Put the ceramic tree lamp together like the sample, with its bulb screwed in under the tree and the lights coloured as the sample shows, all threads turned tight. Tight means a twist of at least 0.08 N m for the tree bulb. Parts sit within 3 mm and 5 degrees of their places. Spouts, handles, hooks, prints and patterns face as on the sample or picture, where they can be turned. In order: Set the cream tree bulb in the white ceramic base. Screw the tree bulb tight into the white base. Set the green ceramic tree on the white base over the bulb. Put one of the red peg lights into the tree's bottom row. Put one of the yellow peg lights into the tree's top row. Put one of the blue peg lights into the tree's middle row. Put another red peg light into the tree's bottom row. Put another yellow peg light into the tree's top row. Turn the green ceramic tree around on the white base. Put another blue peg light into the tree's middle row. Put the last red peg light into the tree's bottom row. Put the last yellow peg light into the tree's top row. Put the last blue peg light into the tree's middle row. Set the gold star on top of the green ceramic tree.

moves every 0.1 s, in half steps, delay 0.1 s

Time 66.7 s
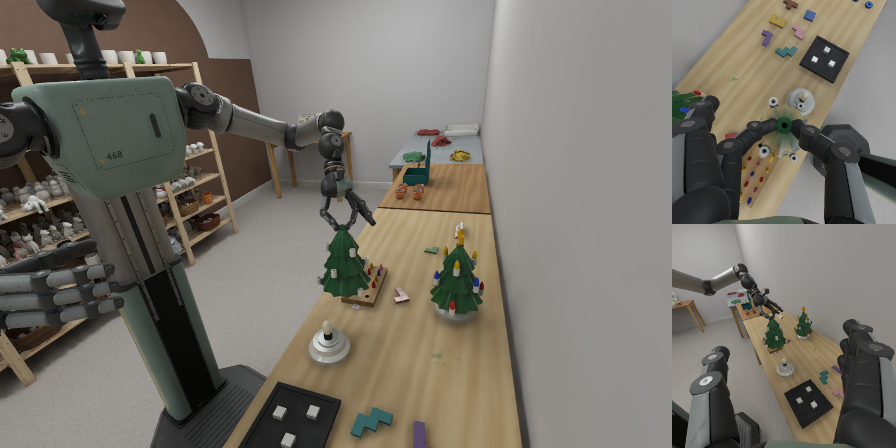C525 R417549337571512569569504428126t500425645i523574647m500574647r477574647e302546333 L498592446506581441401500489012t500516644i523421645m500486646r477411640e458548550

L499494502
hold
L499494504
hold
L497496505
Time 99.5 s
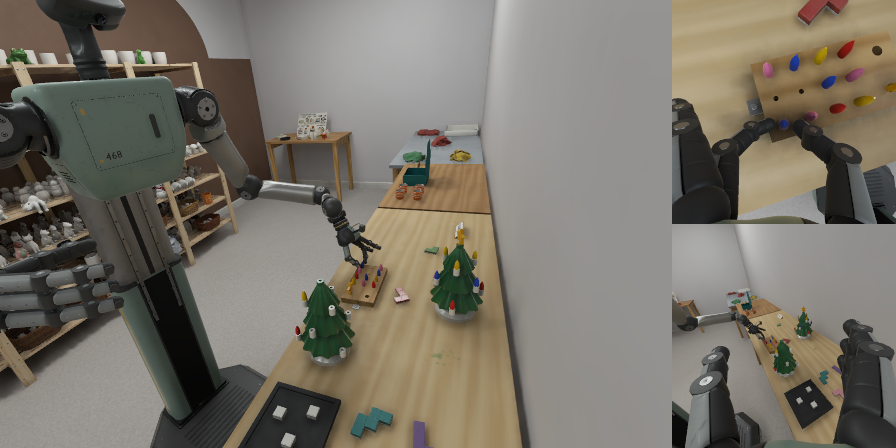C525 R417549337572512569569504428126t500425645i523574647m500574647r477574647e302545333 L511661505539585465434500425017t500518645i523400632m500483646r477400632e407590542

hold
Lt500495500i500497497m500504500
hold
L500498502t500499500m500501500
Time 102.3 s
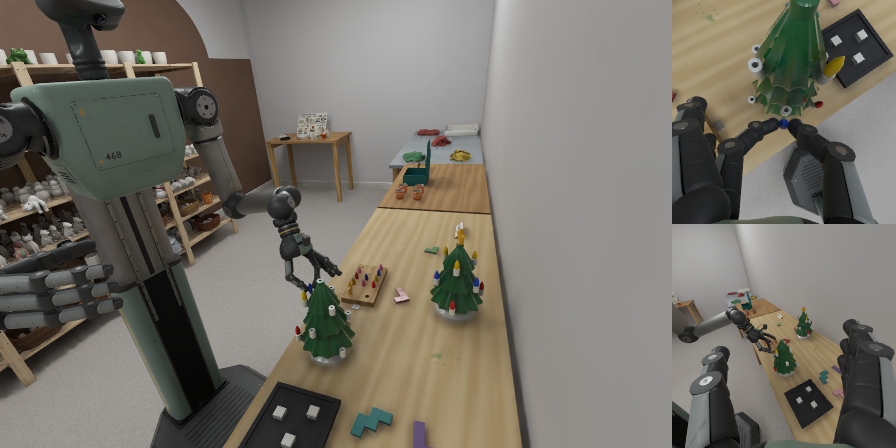C525 R417549337572511569569504428126t500425645i523574647m500574647r477574647e302545333 L471630430527585455415500448009t500513645i523412639m500487647r477411640e402597516

hold
Lr500499499
hold
hold
Li500500501r500501500
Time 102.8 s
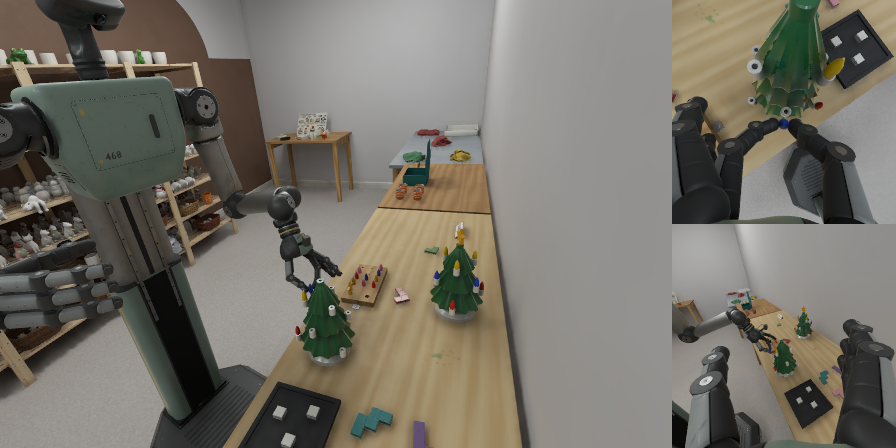C525 R417549337572511569569504428126t500425645i523574647m500574647r477574647e302545333 L471630431527585455415500448009t500513645i523412639m500487647r477411639e402597516

hold
L501498504
hold
hold
hold
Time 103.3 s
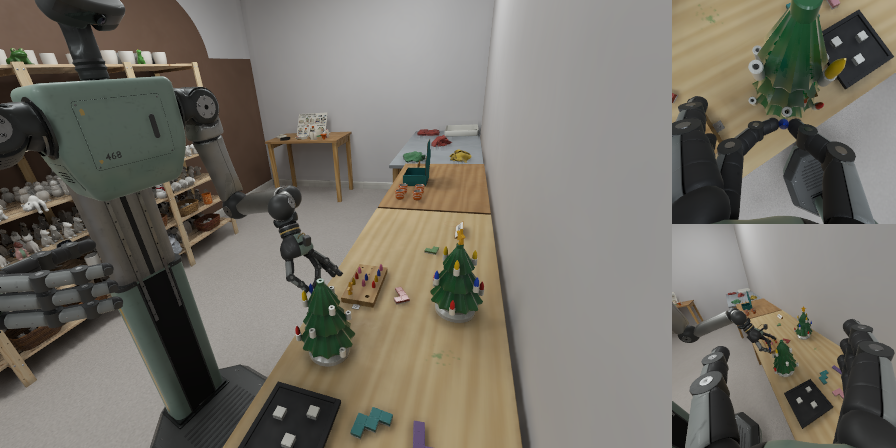C525 R417549337572511569569504428126t500425645i523574647m500574647r477574647e302545333 L471630431527585455415500448009t500513645i523412640m500487647r477412640e402597516

L502500491
L505502480
L505502480
L505502486
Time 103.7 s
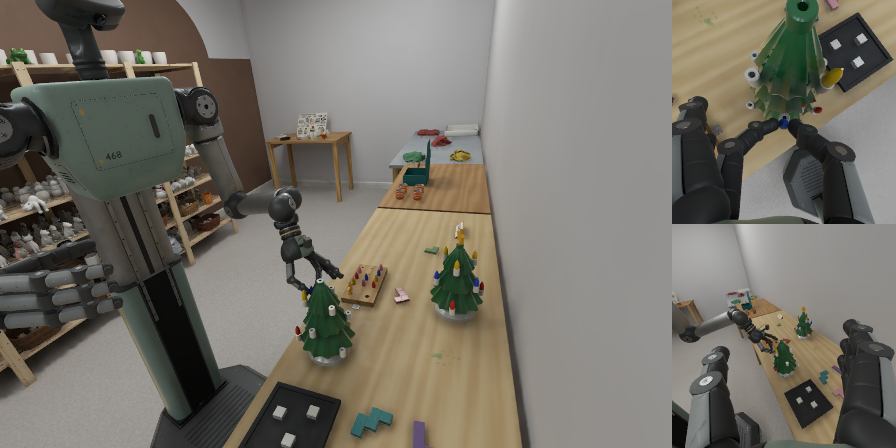C525 R417549337572511569569504428126t500425645i523574647m500574647r477574647e302545333 L472630427527585455415500448009t500513645i523412640m500487647r477412640e403597515

L503504495
L500506500
L499508502
L499508502
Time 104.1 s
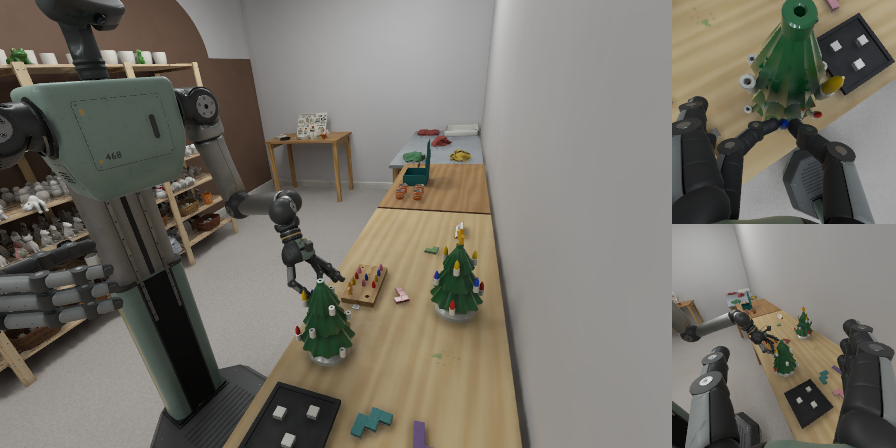C525 R417549337572511569569504428126t500425645i523574647m500574647r477574647e302545333 L473632426527585455415500448009t500513645i523412640m500487647r477412640e404597516

L499508502
L499510502
L500510502
L500508502
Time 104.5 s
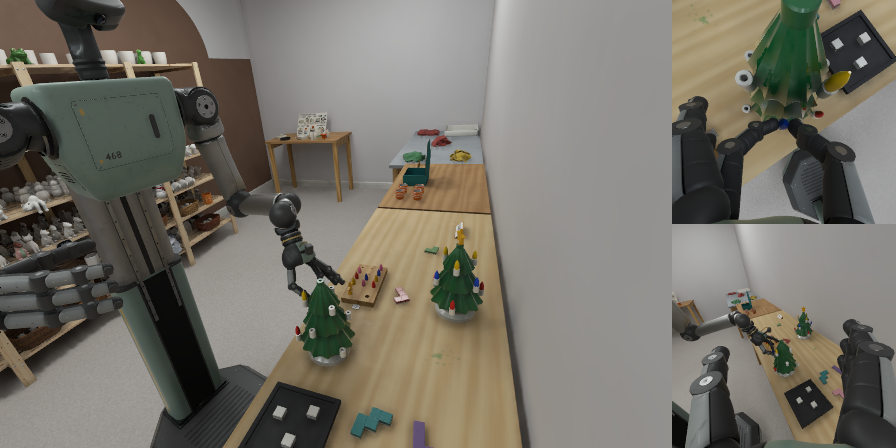C525 R417549337572511569569504428126t500425645i523574647m500574647r477574647e302545333 L473634426527585455415500448009t500513645i523412640m500487647r477412640e405597518

L499504502
hold
hold
hold
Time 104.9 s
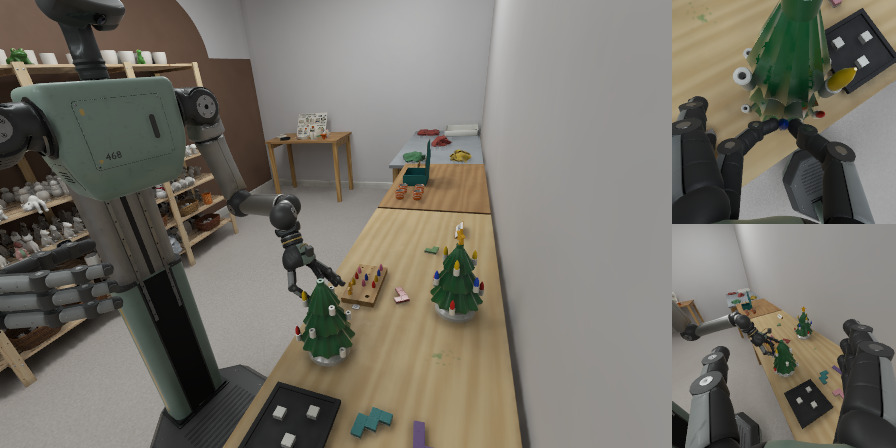C525 R417549337572511569569504428126t500425645i523574647m500574647r477574647e302545333 L473635426527585455415500448009t500513645i523412640m500487647r477412640e405597519

Lt500498500m500503499
Lt500501500m500501500
Lm500499500
hold
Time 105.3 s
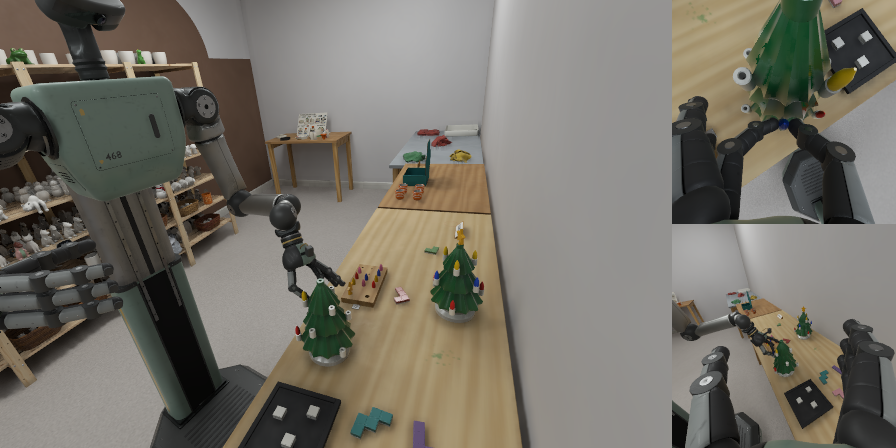C525 R417549337572511569569504428126t500425645i523574647m500574647r477574647e302545333 L473635426527585455415500448011t500515645i523412640m500486647r477412640e405597519

Lt500501500m500499500
Lm500498500
Lt500504500m500496500
Lt500505500i500497498r500497498
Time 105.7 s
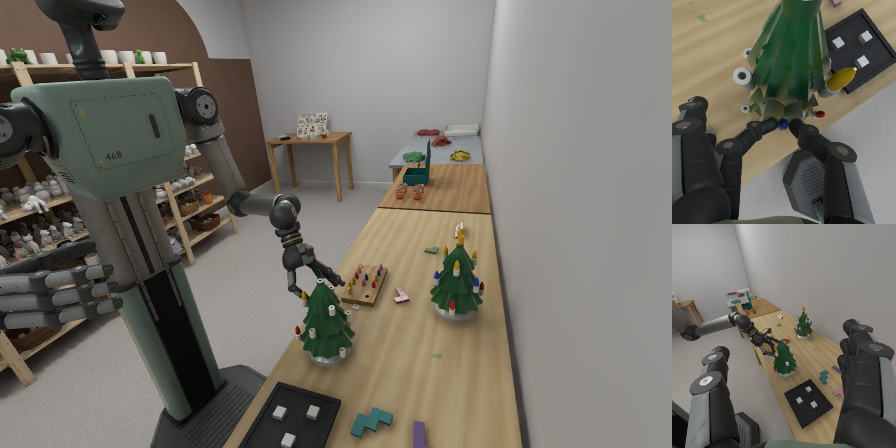C525 R417549337572511569569504428126t500425645i523574647m500574647r477574647e302545333 L473635426527585455415500448014t500516645i523412640m500484647r477412640e405597519

Li500492494m500498500r500492495
Li500489492r500491494
Li500490492r500491494
Li500493495r500493494
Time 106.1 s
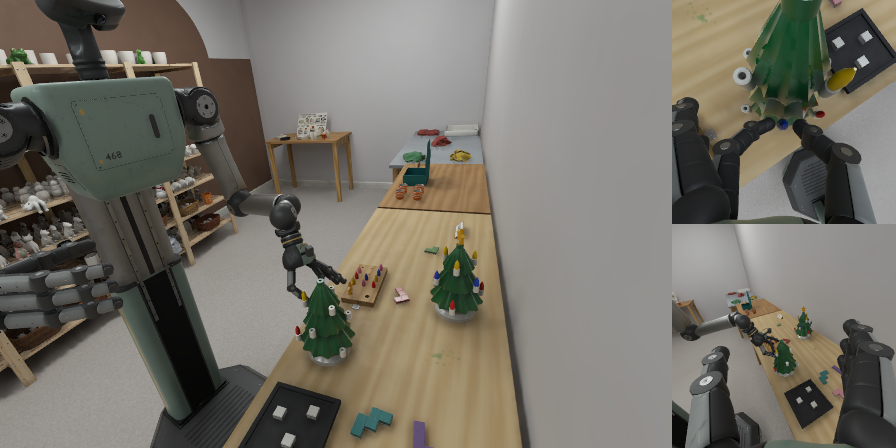C525 R417549337572511569569504428126t500425645i523574647m500574647r477574647e302545333 L473635426527585455415500448020t500520645i523402633m500482647r477403634e405597519

L496494509i500496497r500495496
L490482519i500498498r500498498
L490474533r500496496
L497470548i500498498r500497497e487502491
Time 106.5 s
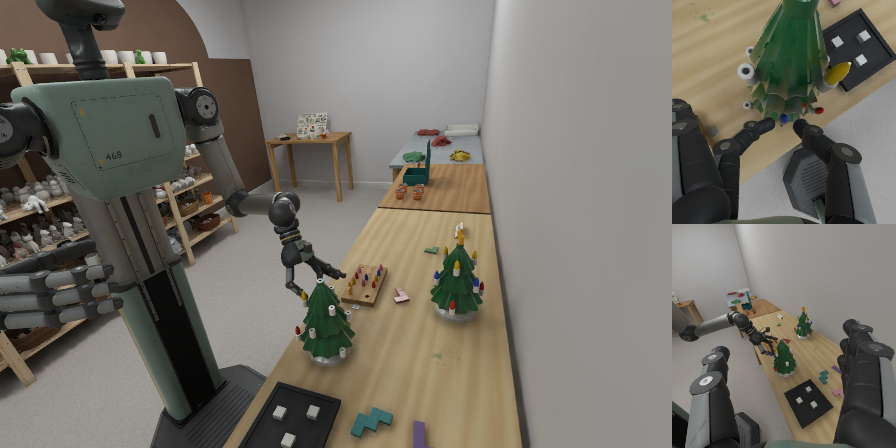C525 R417549337571511569569504428126t500425645i523574647m500574647r477574647e302545333 L471632429528585455415500448020t500520645i523401632m500482647r477400631e402597518

L518484559i500498498r500496497e506500501
L547508565500502500500r500497498
L567524566
L578528566
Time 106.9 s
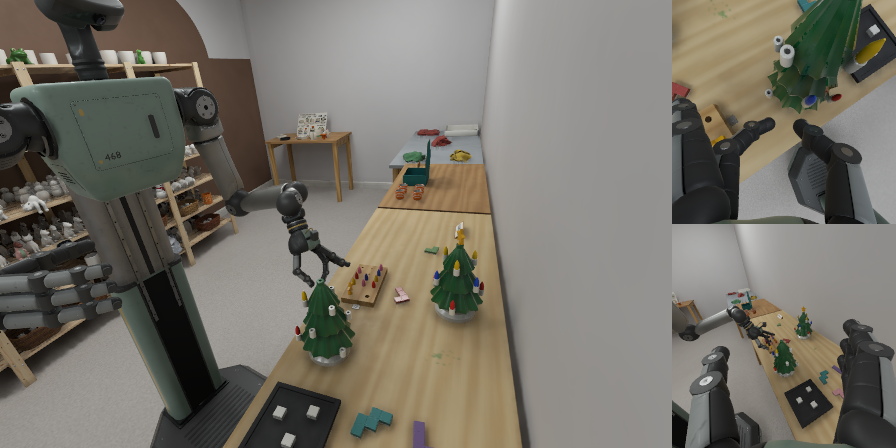C525 R417549337572511569569504428126t500425645i523574647m500574647r477574647e302546333 L480632442527585454414500449020t500520645i523402633m500482647r477398629e405596522

L577528564i500497498
L573526563500502498500
L570526561i500496496
L573526563498502499500i500497497
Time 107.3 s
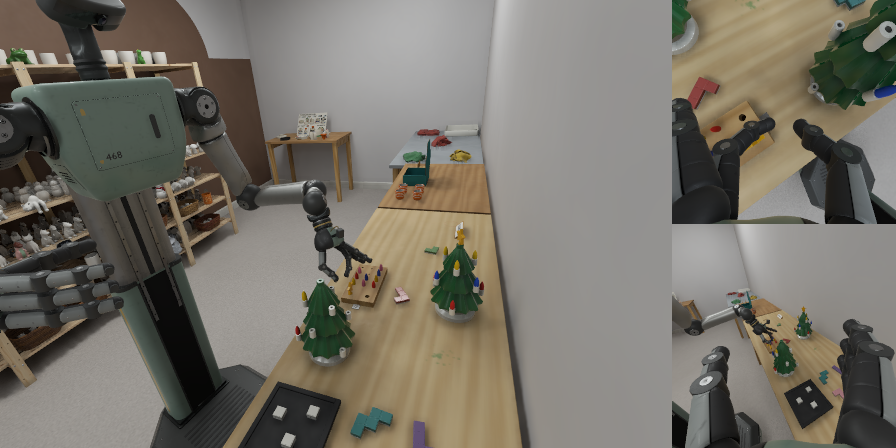C525 R417549337572511569569504428126t500425645i523574647m500574647r477574647e302546333 L496638455527585454414500450020t500520645i523400631m500482647r477399630e414593527

L575528564
L575530564
L570534559
L557538550500502498500
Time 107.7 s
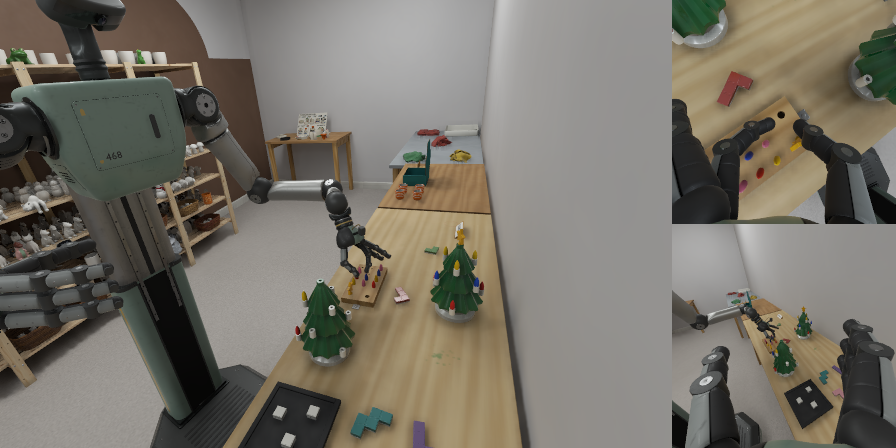C525 R417549337572512569569504428126t500425645i523574647m500574647r477574647e302546333 L513645469527584453413499450020t500520645i523398629m500482647r477399630e424589531

L539538534
L519534518
L503522505
L499510502
